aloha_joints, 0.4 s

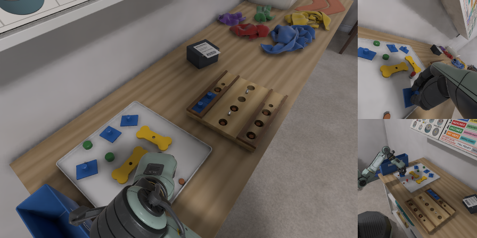R joints -18 6 120 -36 -107 51, 536 36 87, 0 0 -100, 65 -76 0, 9, tips 20 42 149, 31 70 150, 8 72 150, -13 49 72. Torso joints 609. Base. Camera 362 101 573, 47 -42 -78, -69 -72 -3
[-0.314, 0.111, 2.099, -0.622, -1.865, 0.892, 0.08, 0.020, 0.042, 0.149, 0.031, 0.070, 0.150, 0.008, 0.072, 0.150, -0.013, 0.049, 0.072, 0.609, 0.000, 0.000, 0.000]

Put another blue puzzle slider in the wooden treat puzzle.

[-0.073, 0.163, 2.134, -0.513, -1.817, 0.660, 0.00, 0.020, 0.051, 0.146, 0.030, 0.066, 0.148, 0.008, 0.067, 0.148, -0.013, 0.051, 0.068, 0.609, 0.000, 0.000, 0.000]
